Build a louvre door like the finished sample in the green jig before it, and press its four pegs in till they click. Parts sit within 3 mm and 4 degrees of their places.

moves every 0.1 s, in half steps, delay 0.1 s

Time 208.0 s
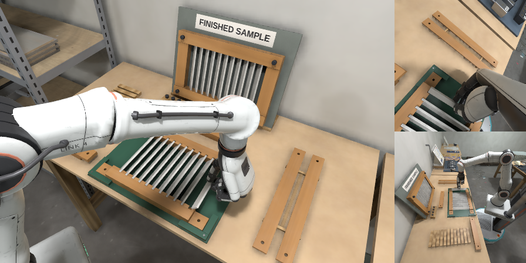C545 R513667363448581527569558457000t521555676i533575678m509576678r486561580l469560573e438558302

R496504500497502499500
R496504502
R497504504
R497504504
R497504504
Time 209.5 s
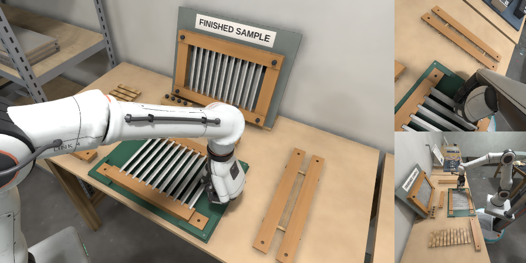C545 R508673365451582530569557456000t521555676i533576678m509577678r486561580l469560573e436558303

hold
hold
R500498500
hold
hold
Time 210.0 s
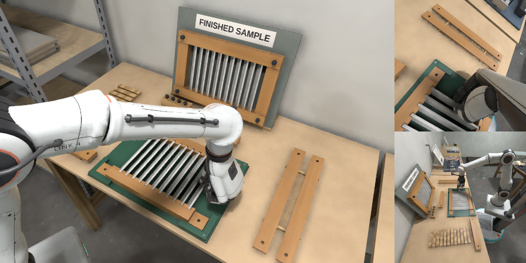C545 R508674366451582530569557456001t521554676i533576679m509577678r486561580l469560573e436558303

hold
Rt503515495i498492497m500493497
Rt500499500i500499500m500499500
Ri500501500m500501500
Rt500499500i500501500m500502500
Rt500499499i500502499m500502499
Rt500498500i500502500m500502500
hold
Rt500499500i500502500m500501500r500499502l500499502
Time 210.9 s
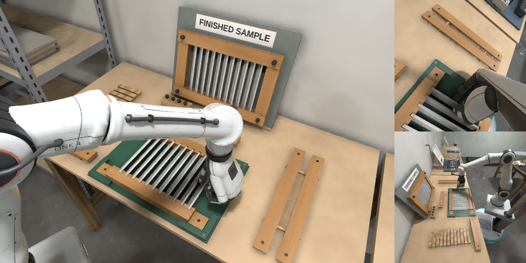C545 R508674366451582530569557456007t521551676i534579679m509580678r486561580l469560573e436558303

Rt500501500i500502499m500501500r500496504l500500504
Rr500498508l500498505
Rr500499506l501497508
Rr500500504l502497505
Rr500500503l501498504
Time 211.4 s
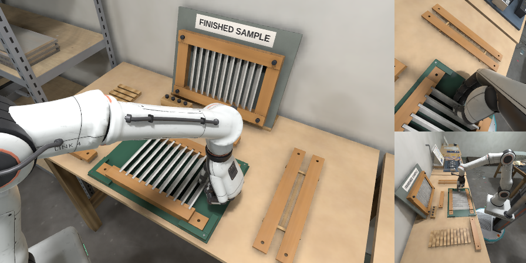C545 R508674366451582530569557456008t521552676i534581678m509581678r486558588l469556581e436558303

R501498497r500500503l501500502
R502494495r500500503l500500502
R507488492r500500503l500500502
R512478489r500500503
R516474487
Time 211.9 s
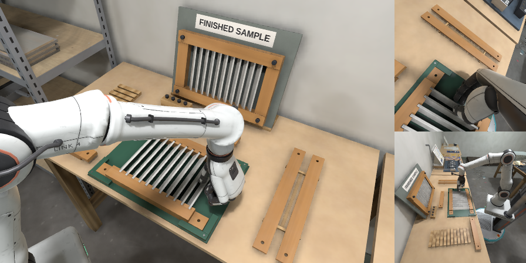C545 R509673365451582530569557456008t521552676i534581678m509581678r486557592l469556584e436558302

R515476490l501500500
R510484493
hold
hold
hold
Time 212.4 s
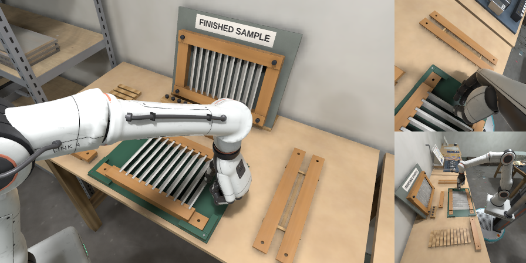C545 R512669363451582530569557456008t521552676i534581678m509581678r486557594l470556585e436558302

R494494501500498500500t500494500i500506500m500507500
R487488505502496499500t500488500i500511500m500512500
R468484512500488496500t500484500i500516500m500516500
R447484520498482492500t500483500i500516500m500516500
R425488529499474489500
R412492534499470489500
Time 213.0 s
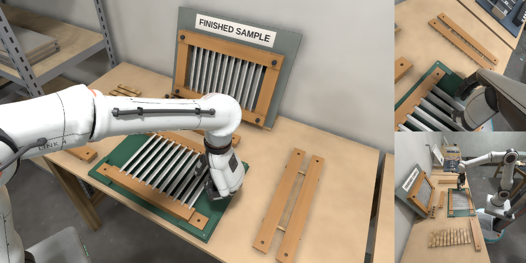C545 R503666367452584524576554463047t521533676i534601678m509601678r486557594l470556585e428555299

R403496538498466487500
R403496538498466487500
R400496537498466487500
R402498537499468489500
R401498539499466489500
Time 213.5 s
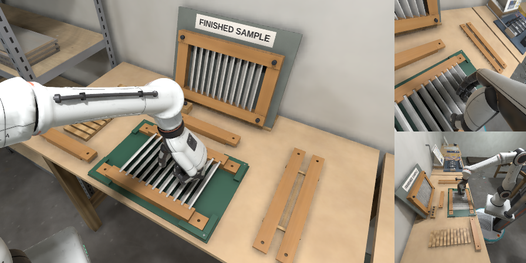C545 R478665376458591508590542489053t521529676i534603678m509604678r486557594l470556585e415552293

R403498538499466489500
R402496537499466489500
R402498537500466491500
R402498537502466490500
R400498537504466491500
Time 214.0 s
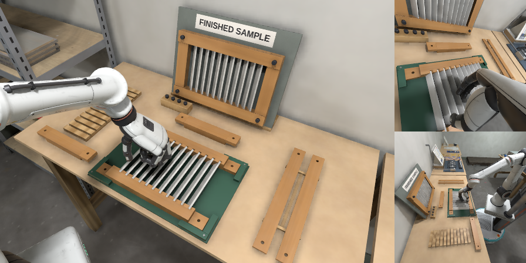C545 R451665386470595494593531518053t521529676i534603678m509604678r486557594l470556585e411552288

R401498535507466492500
R401498535508466494500
R403498534508468494500
R401500535510466493500
R403500534510466493500
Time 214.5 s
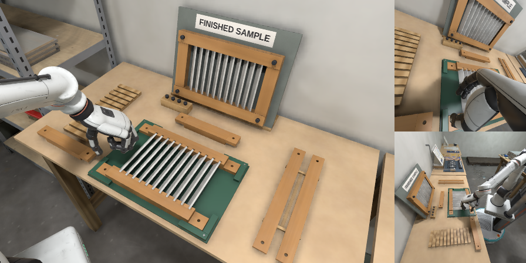C545 R425665396483598491585519548053t521529676i534603678m509604678r486557594l470556585e409552287

R400500533508466494500
R403498534508466494500
R403498534510466493500
R403498534510466493500
R406502532508468494500
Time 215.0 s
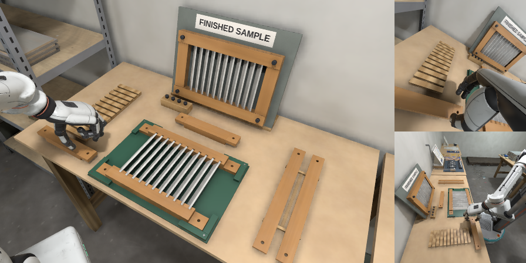C545 R398665405495600495566507574053t521529676i534603678m509604678r486557594l470556585e407552291

R425506525507474496500
R443510520506480499500
R466510513504488500500
R488508506
R498504501501498502500
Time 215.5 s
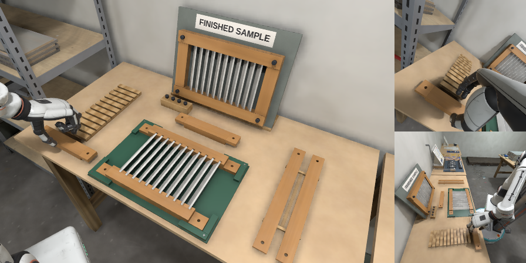C545 R382668411500600499551501586053t521529676i534603678m509604678r486557594l470556585e404553296

hold
hold
hold
hold
hold
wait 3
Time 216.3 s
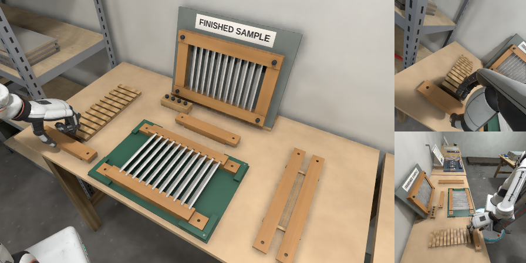C545 R382668411500600499551501586053t521529676i534603678m509604678r486557594l470556585e404553296

R502498499
R504498500
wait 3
R499506498
R499512498
R502520499
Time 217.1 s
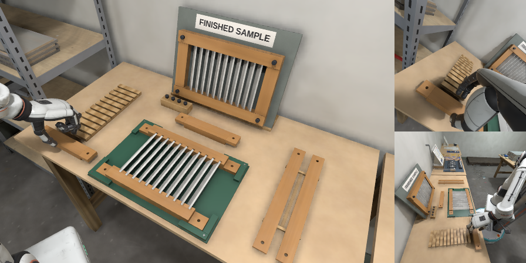C545 R383669411500600499551501586053t521529676i534603678m509604678r486557594l470556585e404553297

R502524499
R502522499
R500518500
R502512499
R501508497
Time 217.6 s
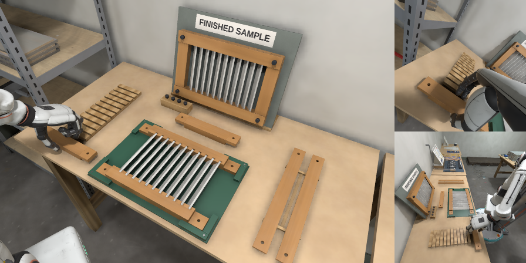C545 R383675412500600499551501586053t521529676i534603678m509604678r486557594l470556585e403553300

hold
hold
hold
Rt501506500i500495500m500494500
Rt501511500i500490500m500489500
Rt500511500i500489500m500489500
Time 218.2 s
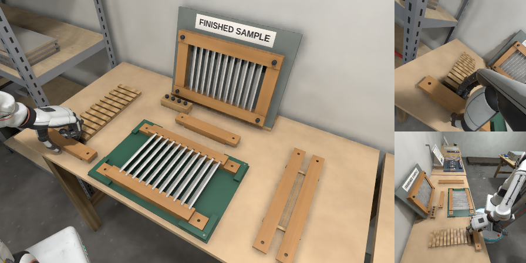C545 R383676411500600499551501586042t522534676i534598678m509598678r486557594l470556585e403553300

Rt500504499i500500499m500499499r500500499l500500499
Rt501515496i499497498m500496497r500500496l500500497
Rt502526492i498491497m499490495l501500496
R500496500t502526492i498488497m499488495r500500496l501501496
R502492499t502526493i498485497m499485495r500500496l501501496
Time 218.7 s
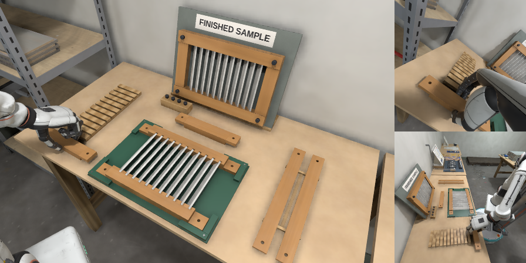C545 R383676411500600499551501586038t522538676i533598677m509598678r486557589l470556581e403553300

R502482499i499485497r500500496l501501497
R502470499r500501496l500501497
R502458499500498500500r500501496l500501497
R506446499499496498500
R517448498497488499500t502527492r499501496l500501497
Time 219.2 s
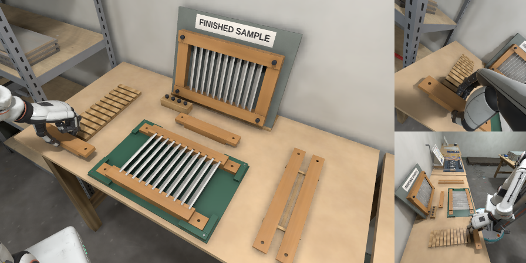C545 R383667412500600499549501587038t522537676i534597678m508597678r486558583l470558575e405552296

R529462496493478499500
R539476498489468501500
R545488500489464501500r500502498l500501499
R547494499491462500500
R546496497491464500500
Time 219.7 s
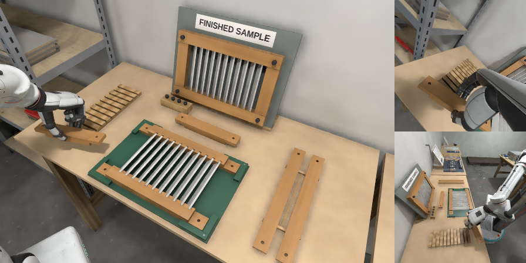C545 R393662411502600490522509597038t521537676i534597678m508597678r486560580l469560573e408552291

R546496497491464500500
R546498497489464501500
R546498497489462501500
R547498496491460500500
R549498495490458498500
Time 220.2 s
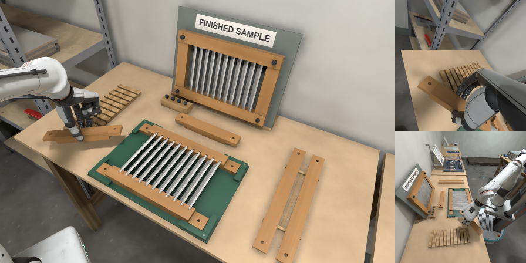C545 R405662410506598482487519597038t521537676i534597678m508597678r486560579l469560573e409552294

R552498496489456497500
R555500497488452495500
R558500495489450492500
R560498494488450490500
R559498492487450488500
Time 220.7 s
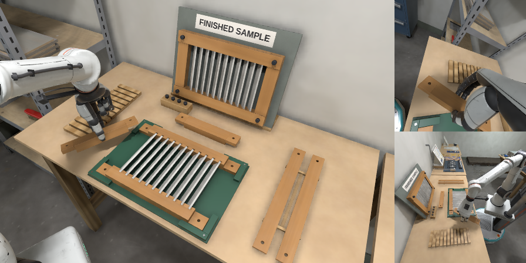C545 R421661409521595478448529580038t521537676i534597678m508597678r486560579l469560573e413554303

R555500492490452489500
R553502493490454489500
R548506493491458491500
R536512495492468493500
R521516496493482495500
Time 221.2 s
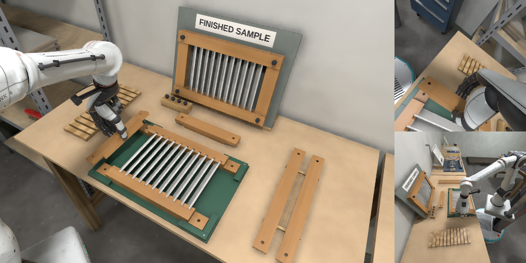C545 R435663408536592483424539552038t521537676i534597678m508597678r486560579l469560573e416556311

R509514495496492497500
R504508498499496498500
R501502497
hold
hold
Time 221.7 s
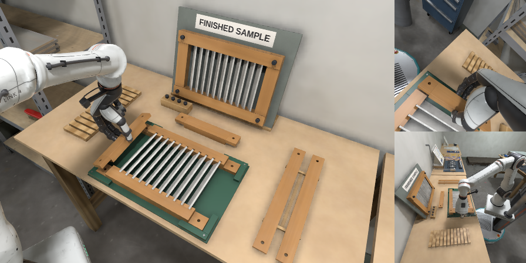C545 R436666408538591483422542547038t521537676i534597678m508597678r486560579l469560573e417557313

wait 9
R498498496
hold
hold
hold
R499500498
R500504500498502501500
R500510500496502502500
